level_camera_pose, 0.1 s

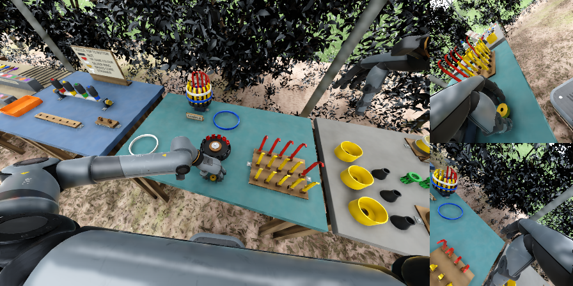R 377 237 347, 0 100 0, 11 0 99, 96, tips 17 -13 122, 29 106 123, 6 107 125, -18 107 121. L -11 601 267, 1 100 0, -100 1 3, 40, tips 17 -19 124, 26 -75 125, 6 -75 125, -13 -40 67. Base. Camera 617, 0 79 61, 100 0 0
R594559337500600500511500599096t500500500i500500500m500500500r500500500 L497650317501600500400501503040t500500500i500500500m500500500r500500500 B500500500

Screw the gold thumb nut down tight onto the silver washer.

L497652317
